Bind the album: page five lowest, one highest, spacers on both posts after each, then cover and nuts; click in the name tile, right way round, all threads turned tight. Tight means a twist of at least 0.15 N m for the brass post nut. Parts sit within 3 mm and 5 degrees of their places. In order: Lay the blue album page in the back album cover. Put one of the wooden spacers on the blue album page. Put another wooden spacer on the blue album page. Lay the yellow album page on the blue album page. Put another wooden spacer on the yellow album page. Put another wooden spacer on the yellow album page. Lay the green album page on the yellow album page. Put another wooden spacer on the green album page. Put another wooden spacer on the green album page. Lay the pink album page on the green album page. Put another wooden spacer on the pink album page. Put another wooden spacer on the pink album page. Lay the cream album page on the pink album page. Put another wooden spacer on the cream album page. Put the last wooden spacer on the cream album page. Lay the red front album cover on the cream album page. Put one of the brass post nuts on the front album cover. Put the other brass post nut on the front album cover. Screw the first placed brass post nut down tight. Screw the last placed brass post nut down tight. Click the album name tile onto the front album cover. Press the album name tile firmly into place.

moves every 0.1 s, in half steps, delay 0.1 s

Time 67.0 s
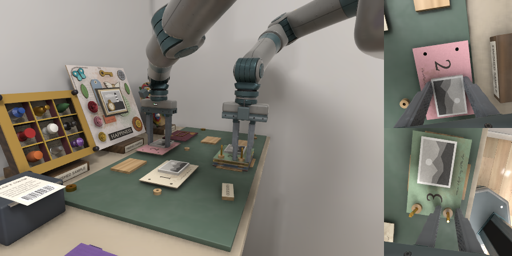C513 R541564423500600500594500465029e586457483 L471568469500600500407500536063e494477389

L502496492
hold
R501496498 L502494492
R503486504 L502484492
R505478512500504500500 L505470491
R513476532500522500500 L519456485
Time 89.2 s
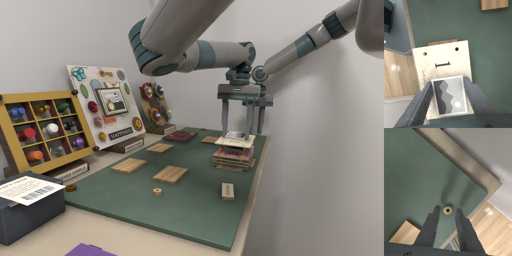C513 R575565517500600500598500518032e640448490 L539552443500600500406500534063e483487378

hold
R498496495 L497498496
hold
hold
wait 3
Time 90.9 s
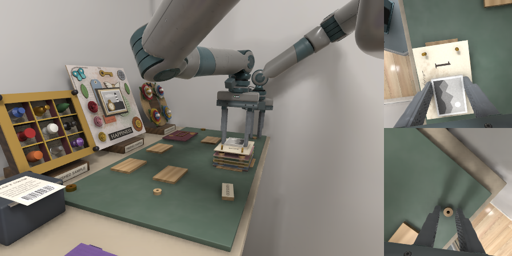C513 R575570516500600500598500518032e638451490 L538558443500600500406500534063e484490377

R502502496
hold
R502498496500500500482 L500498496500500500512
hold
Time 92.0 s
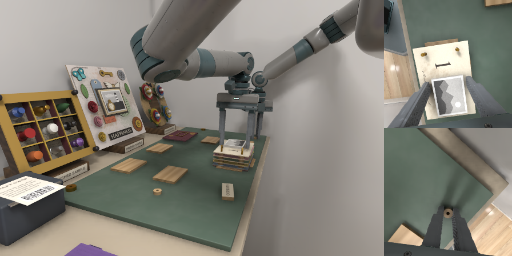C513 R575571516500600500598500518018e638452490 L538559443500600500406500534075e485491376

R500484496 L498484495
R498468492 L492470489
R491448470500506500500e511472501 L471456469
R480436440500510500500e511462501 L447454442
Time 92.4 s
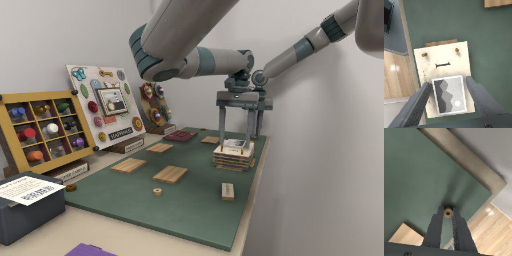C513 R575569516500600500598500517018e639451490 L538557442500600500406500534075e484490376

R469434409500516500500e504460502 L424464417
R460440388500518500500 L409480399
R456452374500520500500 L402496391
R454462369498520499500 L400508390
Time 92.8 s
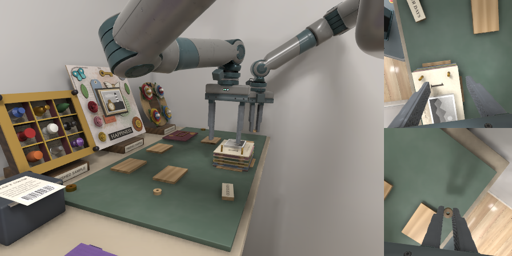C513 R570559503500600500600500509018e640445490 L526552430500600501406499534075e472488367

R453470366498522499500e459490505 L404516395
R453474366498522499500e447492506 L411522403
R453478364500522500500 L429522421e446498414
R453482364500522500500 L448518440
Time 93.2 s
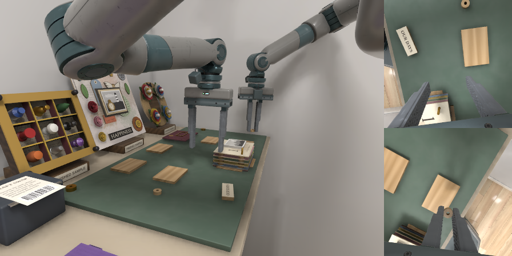C513 R563555482500600500600500497018e636442491 L511554414500600501406500534075e459489350

R453484364500522500500 L471510464
R453486364497522501500
R451490363497522501500 L495502493
R451492363498520499500
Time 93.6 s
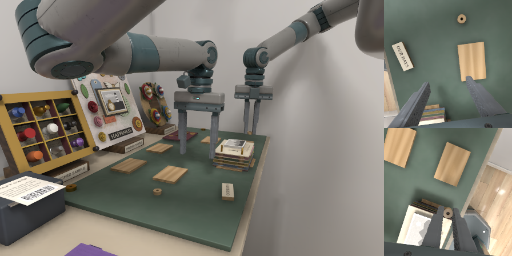C513 R556553464500600501599500487018e624443491 L506556408500600500406500534075e454489342

R451492363500520500500e388522488
R454494362500522500500e380528479
R453496366499522502500e384530475 L500498496
R458500375500520500500
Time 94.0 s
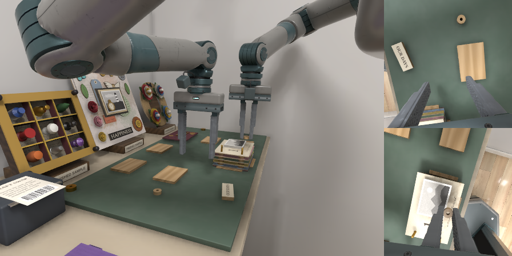C513 R548552443500600500597500476018e607447490 L506556408500600500406500534075e454489341

R467502401500516500500
R477504429
R487502457499506502500
hold
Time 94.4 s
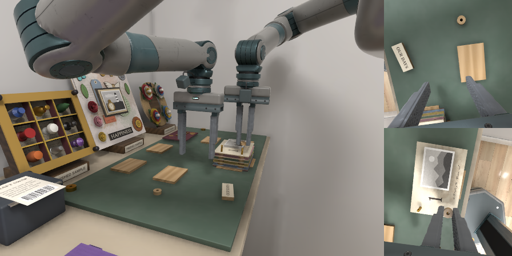C513 R542552425501600501594500466018e592452485 L506556408500600500406500534075e454489341

hold
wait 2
R501500498
hold
hold
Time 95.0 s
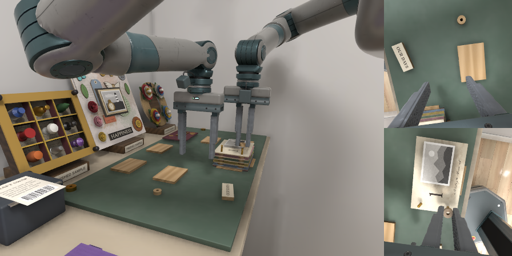C513 R541552423500600500594500466018e590453485 L506556408500600500406500534075e454489341

R502500501 L503498499
hold
R503500499
hold
hold
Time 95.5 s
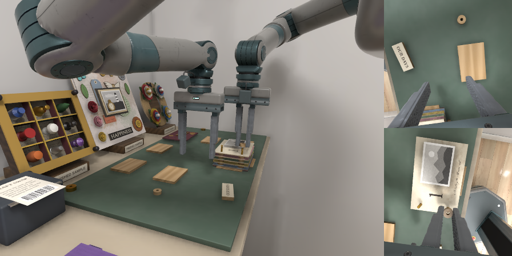C513 R541553423500600500594500466018e590453485 L506556408500600500406500534075e454489341

R501500498
R501502498
R501506498
R501510498
R501516498
R501520498
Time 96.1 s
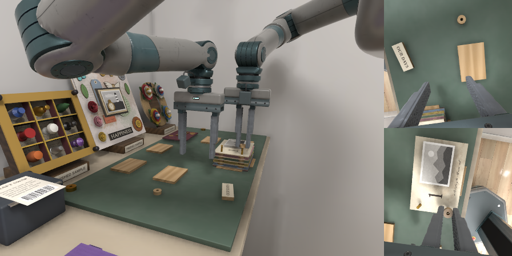C513 R541554423500600500594500466018e590454485 L506556408500600500406500534075e454489341

R501526498
R501526498
R501520498
R501520498500500500511 L501500498
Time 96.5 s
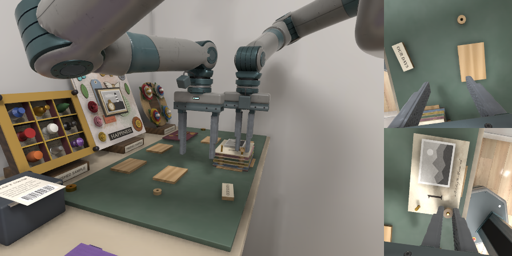C513 R541557423500600500594500466018e590456484 L506556408500600500406500534075e454489341

hold
hold
hold
hold
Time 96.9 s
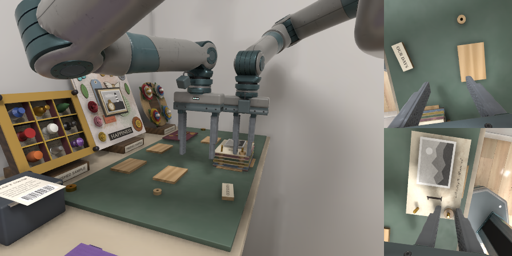C513 R541559424500600500594500466029e590458484 L506556408500600500406500534075e454489341

hold
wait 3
R501496498
hold
hold
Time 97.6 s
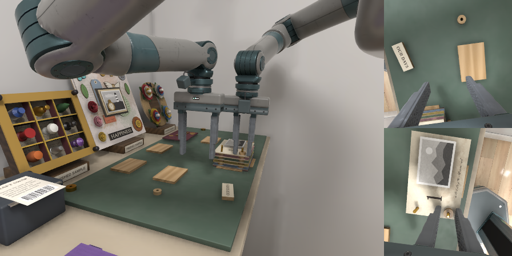C513 R541559423500600500594500466029e590458484 L506556408500600500406500534075e454489341

hold
R501484498 L499488497
R502470501 L496476495
R500452521 L477462483
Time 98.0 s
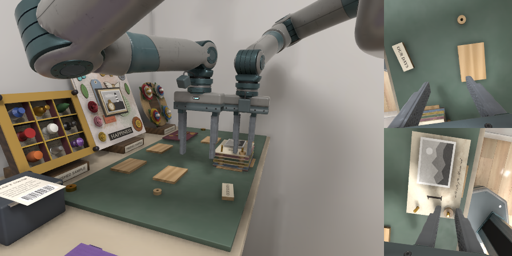C513 R541558423500600500594500466029e590458484 L506556408500600500406500534075e454489341

R499442545500500500540 L455454469500500500460
R493448580500500500540 L429456455500500500460
R490460608500500500540 L411464446500500500471
R488474629501500498540e564452521 L407476441
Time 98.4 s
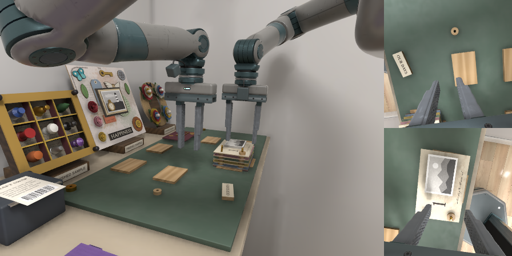C513 R541550431500600500594500466069e594451486 L499549404500600500406500534031e450484337

R487482638500500500540 L410486443
R487486643500500500516 L430496453
R487490643 L450504466
R489492644 L472504480
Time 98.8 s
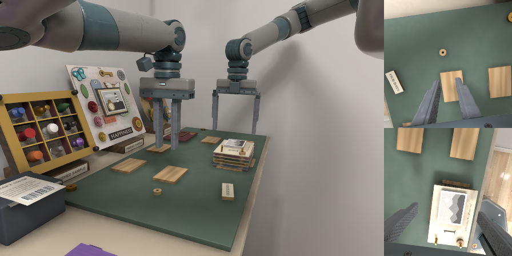C513 R538548453500600499594500466124e605444489 L485548396500600500406500534031e443480323

R490496642
R490498638e517498502
R490502629e506498501
R493504603e500500500
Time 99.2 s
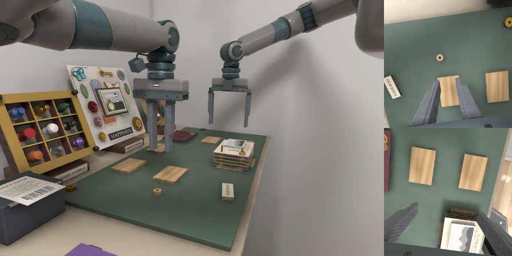C513 R536547476500600499594499466124e612443490 L483548394500600500406500534031e442480319

R494504574e494508499 L502500496
R496502541
hold
hold
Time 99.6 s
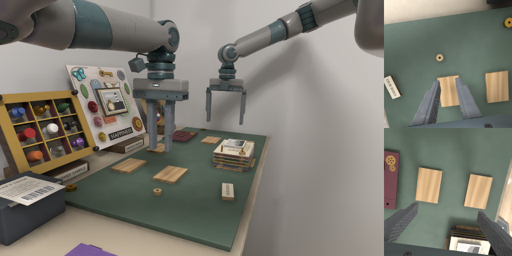C513 R535548488500600499594500466124e612443490 L483548394500600500406500534031e442479319

R502498501
hold
hold
R501498498 B500499501
B500492510
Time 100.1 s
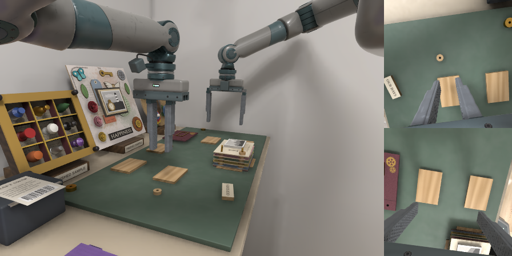C513 R535548488500600500594500466124e612444490 L483548394500600500406500534031e442479319

B501480527
B501468544
B502460555
B502456559
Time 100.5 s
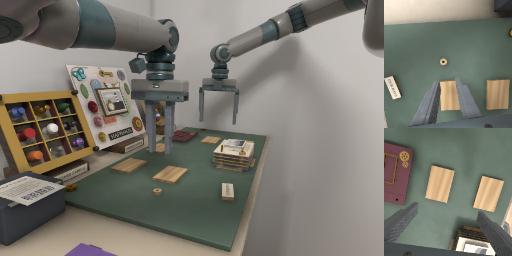C513 R527548488500600500597500475124e605444497 L483548390500600500403500525031e449479313

B502459556
B502467545
B501480529
hold
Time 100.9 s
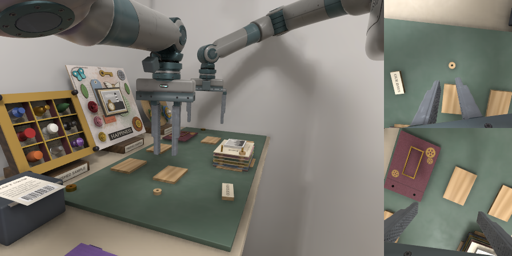C513 R515549490500600499599500490124e589444510 L487548386500600500401500510031e465479303

hold
hold
hold
hold
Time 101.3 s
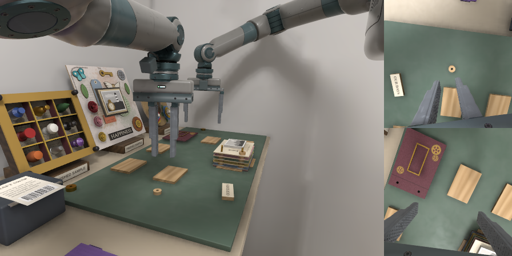C513 R513548488500600500600500491124e587443510 L486548383500600500400500509031e466479301

hold
hold
hold
hold
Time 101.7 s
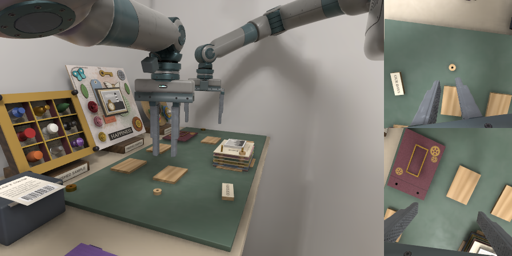C513 R513549489500600500600500491124e587444511 L486548385500600500400500509031e466479302

hold
hold
hold
R495492504 L501494498
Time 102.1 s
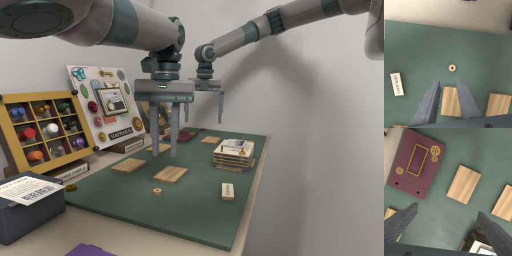C513 R513548489500600500600500491124e587444511 L486548384500600500400500509031e466479302

R486490513500502500500 L498496495500502500500
R465504536500508500500 L492520489500510500500
R445524557500516500500 L485552485500520500500
R425546576500522500500 L483580482500530500500
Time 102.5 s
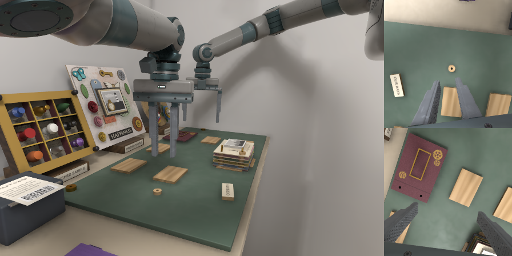C513 R511548491500600500599500489124e586444510 L486548384500600500401500511031e466479301

R415560586502528501500e422558456 L482588483500536500500
R414566588502528501500e416568446 L485576485500532500500
R420564582502528501500e411570437 L490556488502524501500
R437554566502524501500 L498532492502514501500
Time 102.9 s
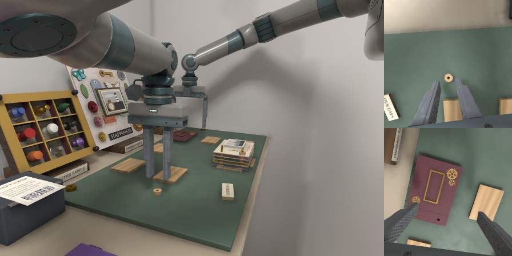C513 R499556504501600499597499476124e576452504 L483561382500600499404500527031e468483299

R457540547502518501500
R475522525
R489510512 L501500498500502500500
L501498498
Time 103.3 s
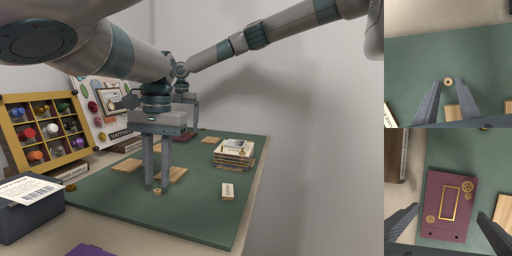C513 R490564513501600499594499466124e566460497 L482565381500600500406500533031e469484298

hold
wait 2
L502506501
L502516501
L504526502
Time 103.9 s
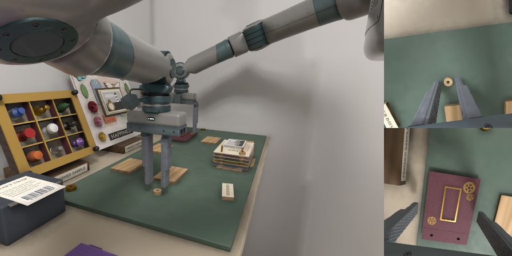C513 R489565513501600500594499465124e565461496 L482565381500600500406500534031e469484298

L502528501
L503524499
L503516499
hold
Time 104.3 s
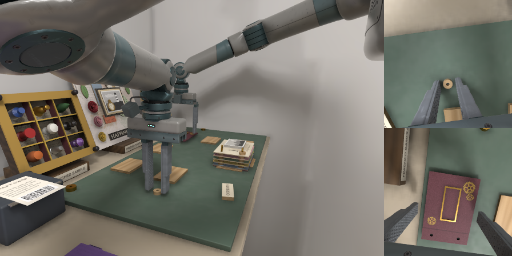C513 R489565513501600500594499465124e565461496 L482569381500600500406500534031e470487298

hold
hold
L501500498500500500483
hold
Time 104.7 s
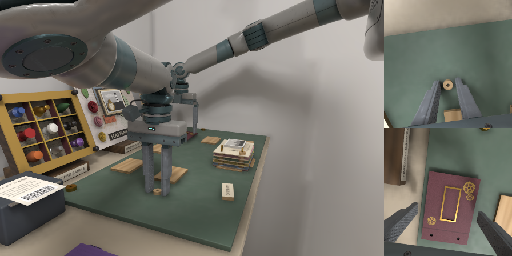C513 R489565513501600500594499465124e565461496 L482571381500600500406500534031e470487298

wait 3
L501498498500500500495
hold
hold
L503484499
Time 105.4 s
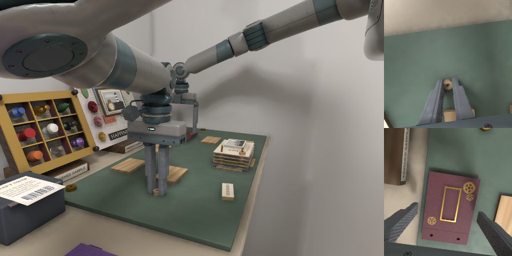C513 R489565513501600500594499465124e565461496 L482571381500600500406500534018e470487298

L505468503
L519446519
L538430539
L559426563
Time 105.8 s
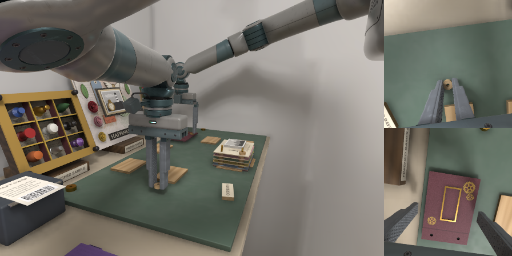C513 R489565513501600500594499465124e565461496 L483566382500600500406500534018e469486299

L577432582e495490602
L586446594e503498617
L595458598e512504626
L597468602
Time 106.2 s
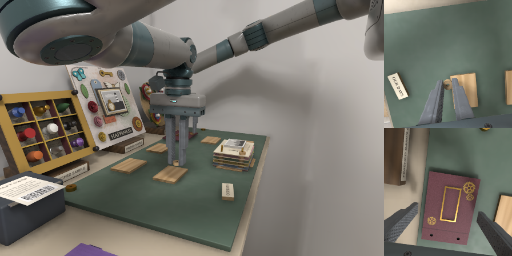C513 R489565513501600500594499465124e565461496 L495556395500600500406500534018e468484312

L599474603
L598480605
L597486604
L594490600
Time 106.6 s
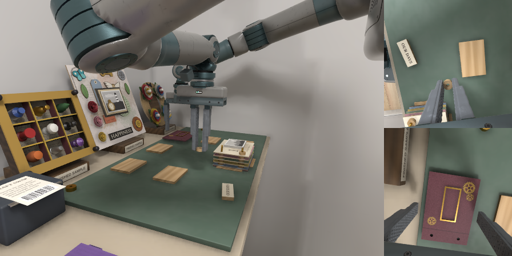C513 R489565513501600500594499465124e565461496 L510552412500600499406500534018e472486333

L589496593
L572500573
L553502553
L530502529
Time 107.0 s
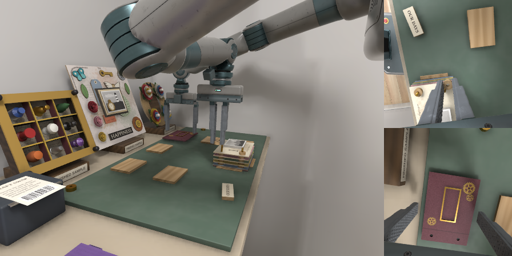C513 R489565514501600500594499465124e565461496 L523552426500600499406500534018e481488351

hold
hold
hold
hold
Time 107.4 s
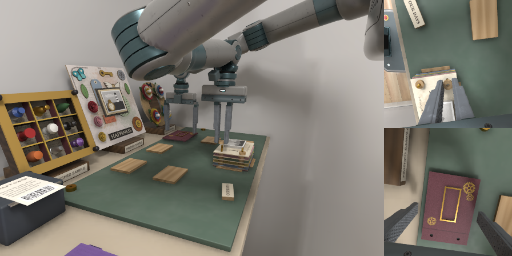C513 R489565513501600500594499465124e565461496 L526552429500600500406500534018e483489355

L504498497
L505500496
L505504496
L503508495
R505500496 L502516496
